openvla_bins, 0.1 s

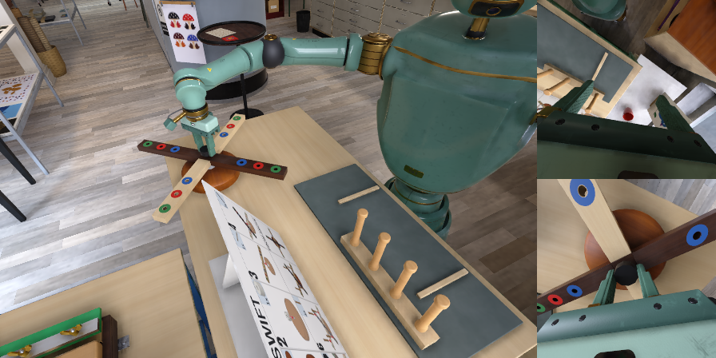R -194 -92 881, 6 72 69, -83 -35 43, 36. L 476 67 397, 5 73 69, 69 47 -55, 110. Base. Camera 625, -5 -73 -69

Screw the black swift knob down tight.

128 128 128 130 158 157 61 128 128 128 128 128 128 255 128 128 128
